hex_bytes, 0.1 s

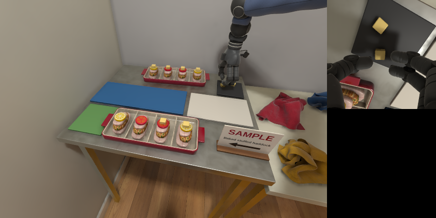R 326 432 710, -1 100 -1, 9 -1 -100, 30, tips 0 -27 159, 15 25 160, -15 25 160. Base. Head -2 41. Camera 475, 0 67 75, 100 0 0

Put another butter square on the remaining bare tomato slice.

7FF80280F800800800CD9800800800800800800800800800800800800800800
